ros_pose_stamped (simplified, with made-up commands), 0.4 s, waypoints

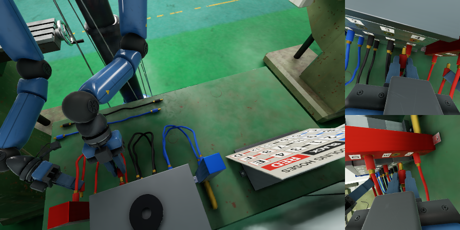R 619 -177 121, 52 72 -46, -4 -52 -85, 16. L 624 -24 180, 50 4 -86, 7 -100 0, 15. Base. Camera 764 126 667, -48 12 -87, 29 96 -4
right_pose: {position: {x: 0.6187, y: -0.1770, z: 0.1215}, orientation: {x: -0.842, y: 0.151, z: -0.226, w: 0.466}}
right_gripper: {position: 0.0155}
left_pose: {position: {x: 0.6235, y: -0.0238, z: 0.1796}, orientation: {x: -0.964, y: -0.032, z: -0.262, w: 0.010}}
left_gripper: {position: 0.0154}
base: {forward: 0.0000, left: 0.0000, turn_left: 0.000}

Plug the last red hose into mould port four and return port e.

right_pose: {position: {x: 0.6321, y: -0.1637, z: 0.1202}, orientation: {x: -0.836, y: 0.130, z: -0.223, w: 0.484}}
right_gripper: {position: 0.0004}
left_pose: {position: {x: 0.6315, y: -0.0396, z: 0.1851}, orientation: {x: -0.965, y: 0.001, z: -0.261, w: 0.001}}
left_gripper: {position: 0.0004}
base: {forward: -0.0001, left: -0.0002, turn_left: 0.000}
